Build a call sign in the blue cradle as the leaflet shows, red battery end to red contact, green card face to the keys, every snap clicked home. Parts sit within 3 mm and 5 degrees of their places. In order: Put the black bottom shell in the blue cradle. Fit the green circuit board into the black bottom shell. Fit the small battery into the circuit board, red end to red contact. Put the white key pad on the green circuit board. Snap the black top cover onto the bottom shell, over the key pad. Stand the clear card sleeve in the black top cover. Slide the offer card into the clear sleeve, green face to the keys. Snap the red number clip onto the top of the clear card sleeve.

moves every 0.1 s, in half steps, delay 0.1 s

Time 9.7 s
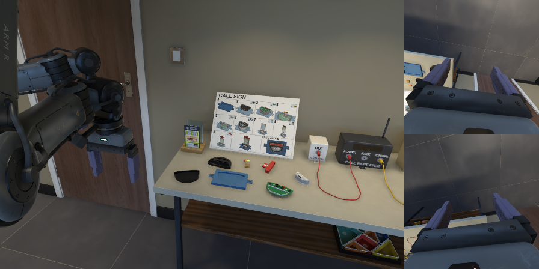C525 R445597392500600500403500525094e444537305 L416588445500600500403500526094e340546398

hold
B503499500
B510496500
B519491500
B528486501
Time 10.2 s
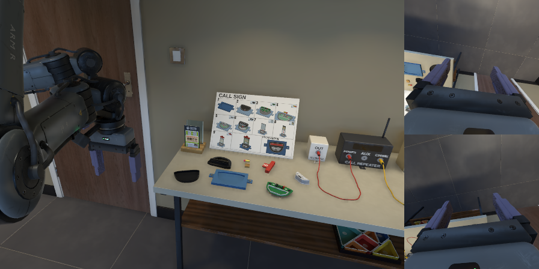C525 R447597394500600500403500525094e445537307 L417588447500600500403500526094e341546399

B537482501
B544479501
B551477501
B555475501
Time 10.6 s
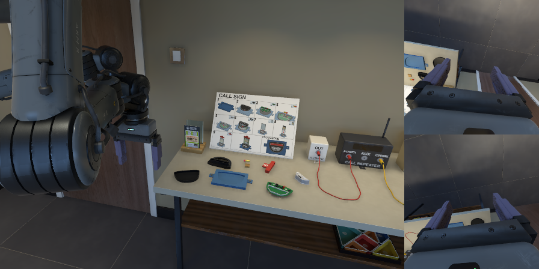C525 R459597409500600500403500525094e456537320 L430588462500600500403500525094e352546412

B558473501
B560472502
B560472502
B558473501
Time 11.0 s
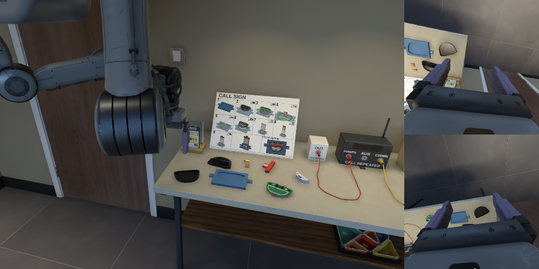C525 R480597435500600500403500525094e479537348 L450588488500600500403500525094e374546440

B555474501
B551476501
B545479501
B538482501
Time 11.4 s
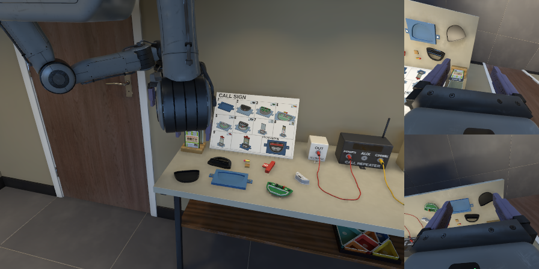C525 R495597453500600500403500524094e492537364 L464588506500600500403500525094e387546455

B530486501
B521490501
B512494500
hold
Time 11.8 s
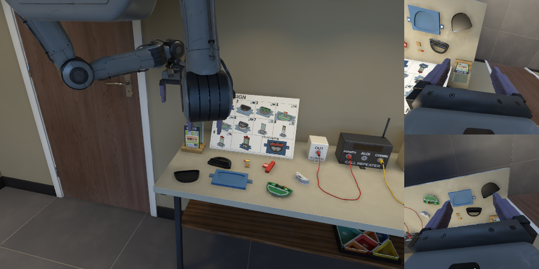C525 R503597464500600500403500524094e502538377 L473588517500600500403500524094e397546468

hold
hold
hold
hold
